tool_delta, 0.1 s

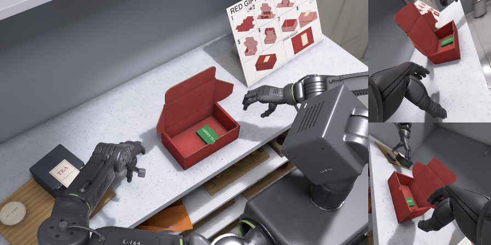R 226 1029 846, -36 93 9, -90 -37 24, 48, tips 12 9 105, 17 70 106, 4 70 105, -11 71 102, -23 72 92. L -133 1062 668, 0 100 0, -30 0 -95, 81, tips 13 10 103, 18 -89 104, 3 -90 105, -11 -90 102, -24 -88 86. Base. Camera 2021, 1 79 61, 100 -1 0

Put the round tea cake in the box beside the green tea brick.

R500500500t500500500i500501500r500499500l500500500 L441539500500499469500t500500500i500500501m500501500r500500500l500500500 B500500500
